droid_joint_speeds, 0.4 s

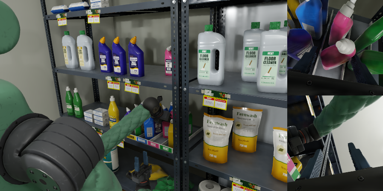R joints 17 11 -33 74 18 97 47, 703 -102 -1, 0 0 100, -97 26 0, 55. L joints 43 -6 -35 84 1 -81 26, 945 -159 95, 69 -15 -71, -21 -98 0, 72. Torso joints 694. Base. Camera -236 -583 642, 86 41 -29, 41 -91 -6

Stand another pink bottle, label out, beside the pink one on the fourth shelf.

[0.00, 0.00, 0.00, 0.00, 0.00, 0.00, 0.00, 0.50, 0.03, -0.03, 0.01, -0.09, -0.01, 0.06, 0.02, 0.34, 0.000, 0.000, 0.000, 0.000]
